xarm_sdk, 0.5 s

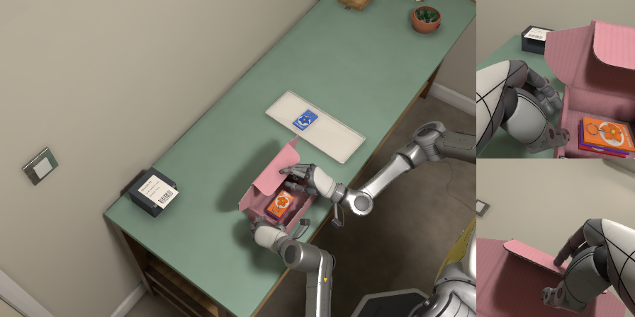R 628 5 169, 88 26 -39, 40 0 91, 21, tips 15 27 134, 16 81 134, 7 47 80, -11 43 71. L 599 126 92, 28 -61 -74, -91 -42 0, 30, tips 15 -28 134, 25 -74 135, 6 -73 135, -11 -74 131. Base. Camera 228 713 1500, 35 -43 -83, -79 -61 -3
right.set_servo_cartesian([627.6, 5.5, 168.9, 113.1, -6.2, 103.6])
right.set_gripper_position(174)
right.move_thumb(14.7, 26.8, 134.0)
right.move_index(15.9, 81.2, 134.4)
right.move_middle(7.1, 47.1, 79.8)
right.move_ring(-10.7, 43.4, 70.9)
left.set_servo_cartesian([598.7, 125.8, 92.2, 179.8, -42.2, -65.2])
left.set_gripper_position(244)
left.move_thumb(14.8, -27.6, 134.2)
left.move_index(24.7, -73.7, 135.4)
left.move_middle(6.3, -73.4, 134.9)
left.move_ring(-11.1, -74.0, 131.3)
base.move(0.0, 0.0, 0.0)

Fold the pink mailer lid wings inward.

right.set_servo_cartesian([584.8, -23.7, 190.8, 119.1, -11.3, 105.3])
right.set_gripper_position(128)
right.move_index(16.8, 69.6, 134.6)
right.move_middle(7.1, 46.8, 79.5)
right.move_ring(-10.7, 43.4, 71.1)
left.set_servo_cartesian([598.8, 138.7, 106.1, 180.1, -42.1, -65.9])
left.set_gripper_position(269)
left.move_thumb(14.0, -25.2, 134.6)
left.move_index(24.7, -73.2, 135.5)
left.move_middle(6.3, -74.0, 135.1)
left.move_ring(-11.2, -74.7, 131.4)
base.move(-0.1, 0.0, 0.0)
